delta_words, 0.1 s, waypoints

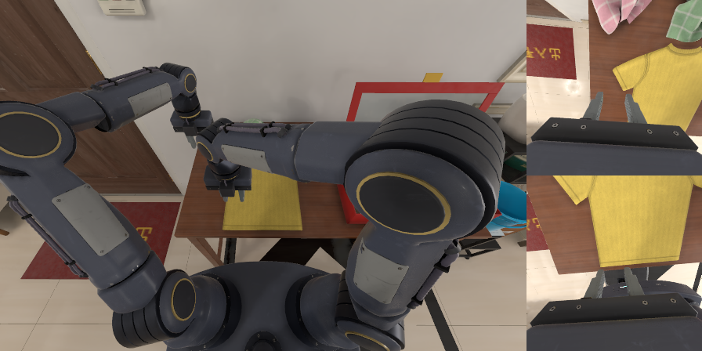R -84 497 280, 0 100 0, 100 0 -1, 36. L -211 482 476, 0 100 0, 100 0 -1, 40. Base. Head 0 54. Camera 648, 0 81 58, 100 0 0

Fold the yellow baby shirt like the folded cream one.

R left 16 down 57 near 9 ccw 1 L right 33 down 66 away 24 tipaway 0 B500500500 E504500
